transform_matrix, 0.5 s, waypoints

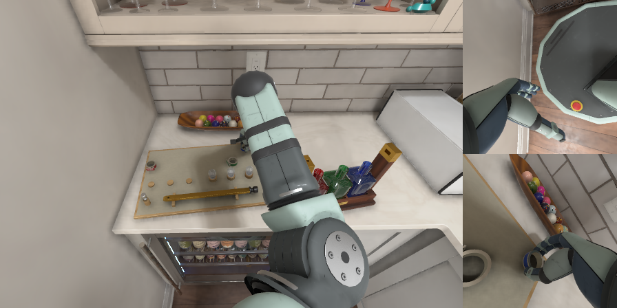R 454 -613 951, 0 -1 -100, 75 -66 0, 31, tips 13 17 104, 20 60 105, 5 61 105, -9 36 47. L 27 189 481, -61 0 -79, -79 0 61, 81, tips 13 10 103, 18 -89 104, 3 -89 105, -11 -90 102. Base. Head -52 45. Camera 103 -66 1562, 43 -55 -71, -79 -61 0
right matrix: 0.661 0.751 0.001 0.454 0.751 -0.661 -0.005 -0.613 -0.004 0.004 -1.000 0.951; gripper: 0.031; thumb: 0.013 0.017 0.104; index: 0.020 0.060 0.105; middle: 0.005 0.061 0.105; ring: -0.009 0.036 0.047
left matrix: 0.001 -0.794 -0.607 0.027 -1.000 -0.002 0.001 0.189 -0.002 0.607 -0.794 0.481; gripper: 0.081; thumb: 0.013 0.010 0.103; index: 0.018 -0.089 0.104; middle: 0.003 -0.089 0.105; ring: -0.011 -0.090 0.102
base: 0.000 0.000 0.000
head: -0.910 0.792

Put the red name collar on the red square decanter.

right matrix: 0.893 0.451 -0.003 0.446 0.451 -0.893 -0.011 -0.608 -0.007 0.008 -1.000 0.956; gripper: 0.016; thumb: 0.014 0.033 0.101; index: 0.019 0.051 0.103; middle: 0.005 0.051 0.102; ring: -0.009 0.035 0.048
left matrix: 0.001 -0.795 -0.607 0.027 -1.000 -0.002 0.000 0.189 -0.001 0.607 -0.795 0.481
